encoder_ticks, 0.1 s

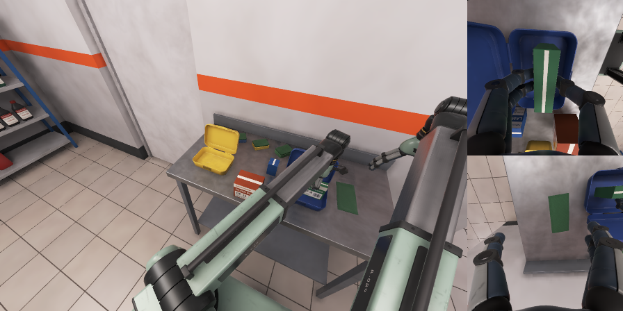R joints 13 110 254 0 -110 -103, 666 -314 252, 0 0 -100, 0 100 0, 126, tips 0 -75 146, 12 74 147, -12 74 147. L joints -24 98 203 0 -98 24, 614 -82 110, 0 0 -100, -100 0 0, 24, tips 0 20 145, 12 -20 146, -12 -20 146. Torso joints 654. Camera 35 35 729, 65 31 -69, 43 -90 0
2197,3303,254,2048,793,875,126,0,-75,146,12,74,147,-12,74,147,1774,3168,203,2048,930,2323,24,0,20,145,12,-20,146,-12,-20,146,654

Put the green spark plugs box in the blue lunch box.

2197,3303,253,2048,793,875,126,0,-75,146,12,74,147,-12,74,147,1773,3148,198,2047,954,2324,9,0,-5,133,12,1,138,-12,1,138,654
